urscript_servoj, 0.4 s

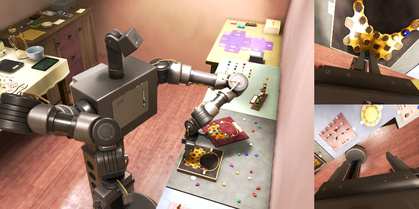R joints -25 140 34 112 -69 39 146, 446 -382 403, 0 0 -100, 0 -100 0, 110. L joints 86 36 -124 138 -63 -25 37, 291 241 44, -8 -5 -100, 51 -86 0, 13. Torso joints 831. Camera 898 -715 1206, -52 61 -60, 75 66 0
servoj([-0.4386, 2.4401, 0.6003, 1.9616, -1.1979, 0.6839, 2.5507]) # right
rq_move(0) # right
servoj([1.4941, 0.6217, -2.1622, 2.4157, -1.1008, -0.4367, 0.6474]) # left
rq_move(224) # left
set_torso([0.831])

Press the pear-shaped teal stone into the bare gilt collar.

servoj([1.4951, 0.6226, -2.1609, 2.4157, -1.1011, -0.4341, 0.6468]) # left
rq_move(189) # left
